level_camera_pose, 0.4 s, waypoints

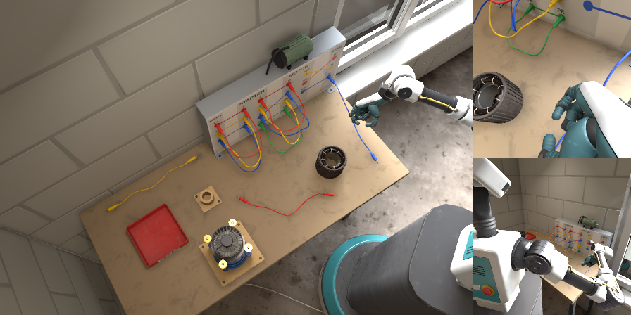R 405 1306 667, -9 69 -72, -75 43 51, 11, tips 17 28 106, 18 65 108, 7 43 74, -10 40 66, -21 39 59. Base. Camera 1418, -4 92 39, 100 5 0
R601826417491569428425543551011t500500500i500500500m500500500r500500500l500500500 B500500500

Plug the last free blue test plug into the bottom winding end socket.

R606834409503577436405521521011i500499500m500500499
